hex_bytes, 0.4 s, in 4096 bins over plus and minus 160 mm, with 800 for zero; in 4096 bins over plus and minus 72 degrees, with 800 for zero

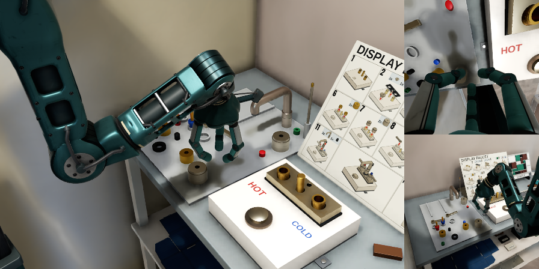R 10 601 750, -1 100 1, -15 0 -99, 29, tips 0 -23 153, 20 11 153, -19 11 153. Base. Camera 693, -2 59 80, 100 4 0

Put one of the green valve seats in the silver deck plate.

4C24EE8417F67FB799CDE800800800800800800800800800800800800
